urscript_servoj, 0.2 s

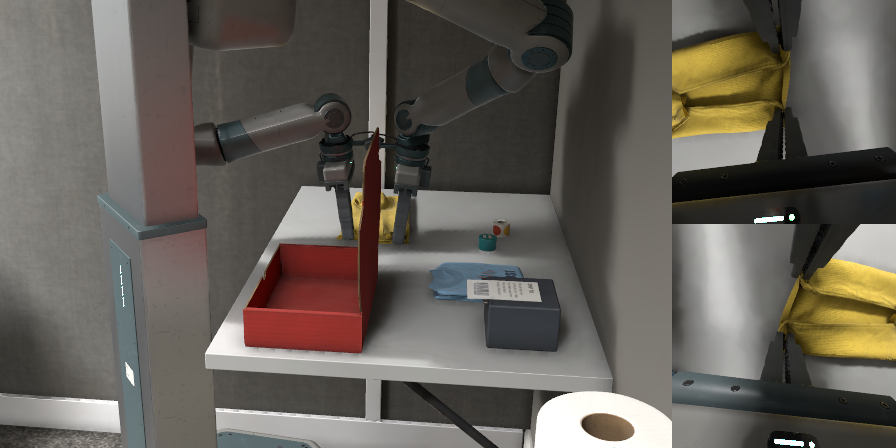R joints 67 20 -124 106 54 -52 -39, 389 -48 16, -5 13 -99, 62 78 7, 5. L joints -17 -6 -31 117 -16 -97 -14, 311 25 17, 14 -2 -99, -61 -79 -7, 5. Torso joints 900. Base. Camera -585 -1430 634, 48 81 -33, 86 -51 0
servoj([1.1753, 0.3458, -2.1727, 1.8571, 0.9414, -0.9097, -0.6805]) # right
rq_move(245) # right
servoj([-0.2938, -0.1058, -0.5341, 2.0351, -0.2863, -1.6869, -0.2372]) # left
rq_move(246) # left
set_torso([0.900])
set_base([0.000, 0.000, 0.0000])

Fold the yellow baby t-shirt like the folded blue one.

servoj([1.1716, 0.3433, -2.1746, 1.8487, 0.9435, -0.9062, -0.6850]) # right
rq_move(242) # right
servoj([-0.2817, -0.0808, -0.5528, 2.0297, -0.2669, -1.6883, -0.2060]) # left
rq_move(255) # left
